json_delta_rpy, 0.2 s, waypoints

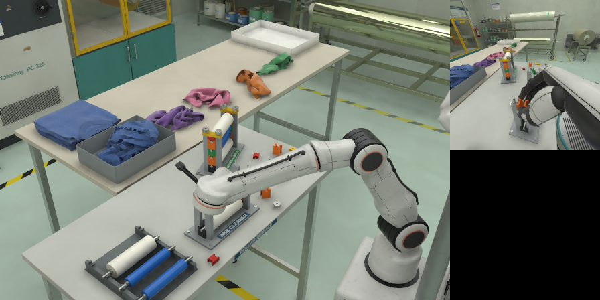R 621 251 185, 59 -17 -79, -16 -98 9, 18, tips 21 46 176, 33 85 178, 9 84 178, -15 61 80, -31 59 72. Base. Camera -46 1205 1103, 44 -71 -54, -85 -53 0

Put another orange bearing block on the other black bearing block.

{"arm": {"position": {"x": -0.4, "y": -0.8, "z": -74.5}, "rotation": {"roll": -1.1, "pitch": -0.5, "yaw": -0.1}, "grip": 0.02, "thumb": {"thumb_x": 0.0, "thumb_y": 23.0, "thumb_z": -7.0}, "index": {"index_x": -1.4, "index_y": -9.8, "index_z": -3.3}, "middle": {"middle_x": -0.6, "middle_y": -10.8, "middle_z": -4.7}, "ring": {"ring_x": 0.4, "ring_y": -0.2, "ring_z": -0.5}, "little": {"little_x": 0.8, "little_y": -0.3, "little_z": 0.8}}, "base": {"forward": -0.5, "left": -0.1, "turn_left": 0.0}}
